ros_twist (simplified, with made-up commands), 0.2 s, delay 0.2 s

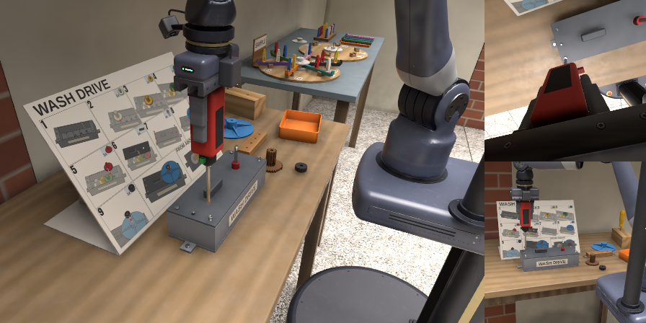R 398 412 252, 2 -1 -100, 0 -100 1, 42. Base. Camera 154 855 493, 33 -79 -51, -91 -41 4

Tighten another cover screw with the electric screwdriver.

twist: {linear: {x: 0.000, y: 0.000, z: 0.000}, angular: {x: 0.00, y: 0.00, z: 0.00}}
gripper: {position: 0.032}
cmd_vel: {linear: {x: 0.000, y: 0.000}, angular: {z: 0.00}}
